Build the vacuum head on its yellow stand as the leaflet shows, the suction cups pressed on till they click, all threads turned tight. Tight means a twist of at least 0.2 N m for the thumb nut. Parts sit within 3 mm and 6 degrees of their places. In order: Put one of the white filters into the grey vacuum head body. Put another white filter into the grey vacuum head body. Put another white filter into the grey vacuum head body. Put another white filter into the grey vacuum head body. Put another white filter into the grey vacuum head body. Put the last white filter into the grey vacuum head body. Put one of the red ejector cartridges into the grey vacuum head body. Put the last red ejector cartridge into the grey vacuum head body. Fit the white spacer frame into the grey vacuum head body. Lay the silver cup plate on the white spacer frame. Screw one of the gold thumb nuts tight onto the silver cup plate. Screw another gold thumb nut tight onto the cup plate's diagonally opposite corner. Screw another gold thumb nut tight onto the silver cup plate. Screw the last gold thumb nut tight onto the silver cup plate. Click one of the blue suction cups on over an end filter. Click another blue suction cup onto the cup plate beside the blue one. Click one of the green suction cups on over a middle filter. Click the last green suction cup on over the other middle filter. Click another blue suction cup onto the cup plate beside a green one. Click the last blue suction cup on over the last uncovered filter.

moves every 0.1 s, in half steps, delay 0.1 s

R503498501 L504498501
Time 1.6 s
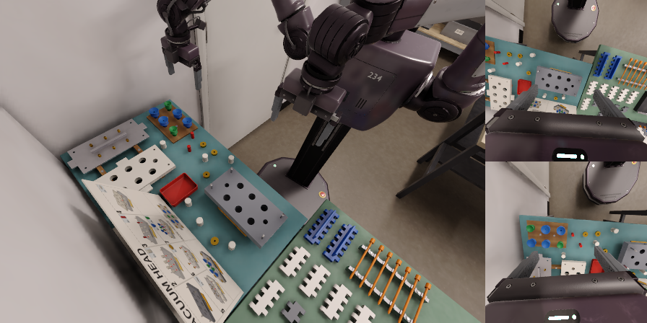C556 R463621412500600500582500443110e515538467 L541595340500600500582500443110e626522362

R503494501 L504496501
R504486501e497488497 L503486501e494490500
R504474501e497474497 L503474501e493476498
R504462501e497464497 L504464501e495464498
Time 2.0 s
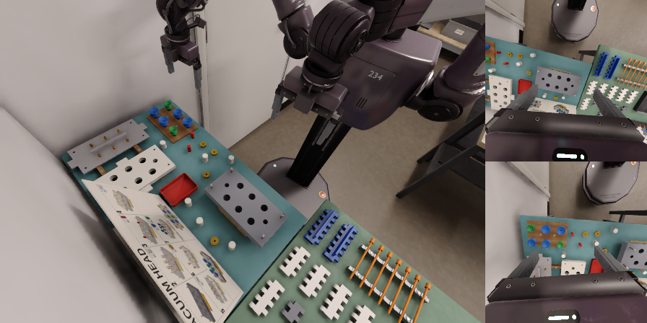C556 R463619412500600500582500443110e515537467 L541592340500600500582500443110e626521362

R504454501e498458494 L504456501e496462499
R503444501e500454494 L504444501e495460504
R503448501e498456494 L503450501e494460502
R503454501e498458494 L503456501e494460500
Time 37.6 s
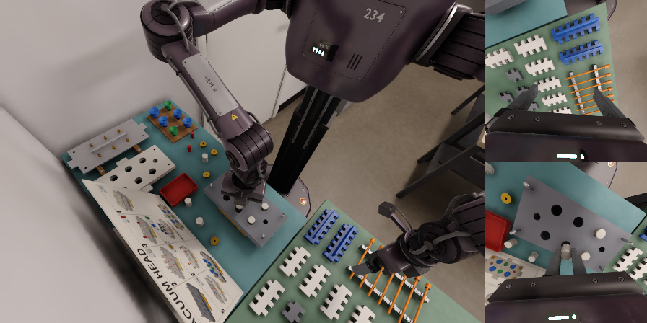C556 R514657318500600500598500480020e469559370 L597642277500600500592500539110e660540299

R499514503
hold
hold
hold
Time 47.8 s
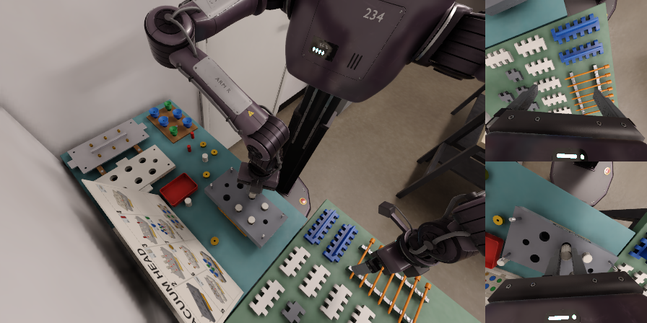C556 R524660330500600501598500480020e470562369 L597642277500600500592500539110e660540299

R499510503
R499510503
R501510502
R501510502
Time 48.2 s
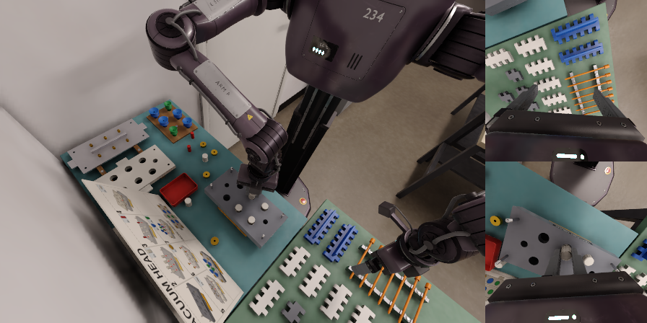C556 R524663330500600501598500480020e470564369 L597642277500600500592500539110e660540299

R499508503
R499508503
R499510503
R499510504
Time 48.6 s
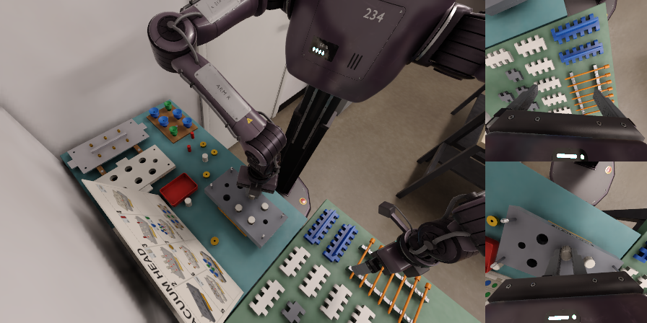C556 R524665330500600500598500480020e471565369 L597642277500600500592500539110e660540299

R499506504
hold
hold
R499500503498500501512
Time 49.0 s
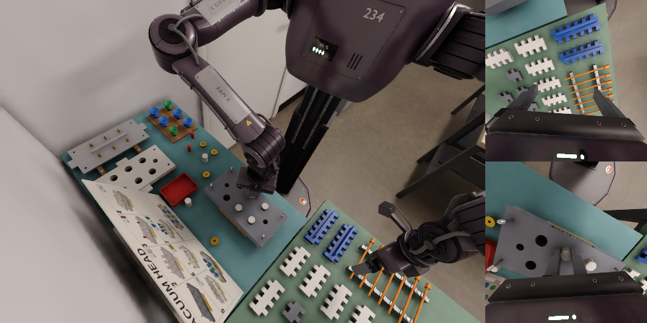C556 R524667330500600500598500480020e471566369 L597642277500600500592500539110e660540299

hold
hold
hold
hold
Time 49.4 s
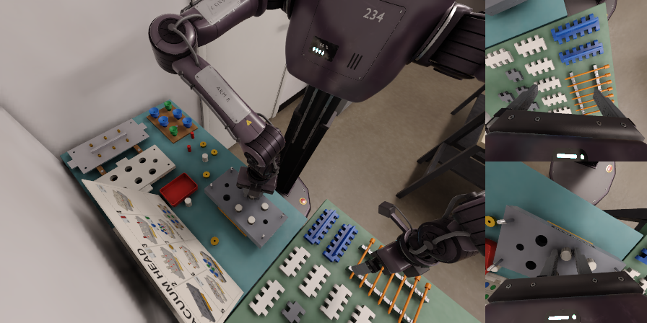C556 R524667330500600500598500480032e471566370 L597642277500600500592500539110e660540299

hold
R501490502
R501478502
R491464512500500500504
R474450528e470468524
